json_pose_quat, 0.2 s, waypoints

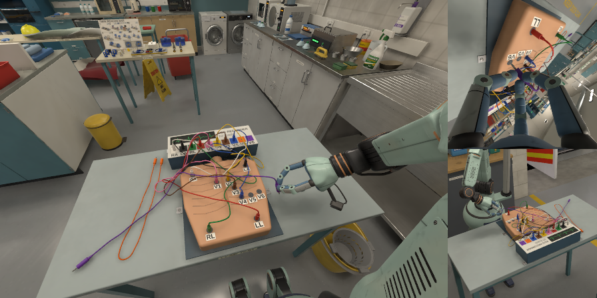R 286 -41 144, 22 71 -66, 15 65 75, 9, tips 0 -18 146, 8 3 145, -10 0 145. Base. Head -13 46. Camera 56 192 587, 68 -16 -72, -22 -97 0
{"arm": {"position": [0.286, -0.041, 0.144], "rotation": [0.071, 0.116, 0.905, 0.404], "gripper": 0.009, "thumb": [0.000, -0.018, 0.146], "index": [0.008, 0.003, 0.145], "middle": [-0.010, 0.000, 0.145]}, "base": [0.000, 0.000, 0.000], "head": [-0.225, 0.799]}

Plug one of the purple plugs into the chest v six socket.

{"arm": {"position": [0.286, -0.036, 0.150], "gripper": 0.000, "index": [-0.006, -0.001, 0.138], "middle": [0.006, -0.001, 0.138]}, "head": [-0.223, 0.799]}
